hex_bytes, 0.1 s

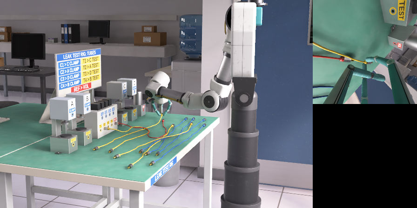R 30 536 2545, 3 75 67, 4 -67 74, 37, tips 0 53 154, 10 3 198, -10 4 198. Base. Camera 562, 0 18 98, 100 0 0

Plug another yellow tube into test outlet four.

8018137EC800800800E02800800800800800800800800800800800800
